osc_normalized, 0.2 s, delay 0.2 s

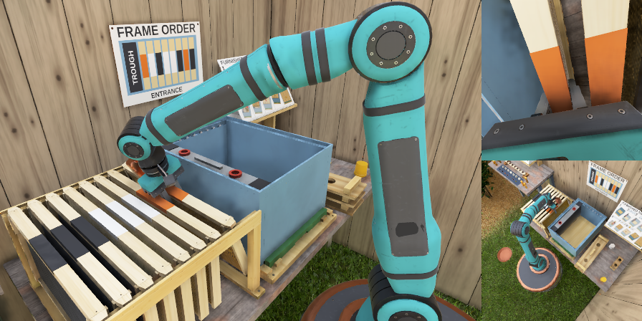R 662 134 237, -5 -35 -94, 13 93 -35, 27. Base. Camera 95 644 716, 50 -75 -44, -83 -55 -1

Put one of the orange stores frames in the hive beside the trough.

[0.001, 0.000, 0.028, -0.038, 0.010, 0.000, 0.72, 0.000, 0.000, 0.000]
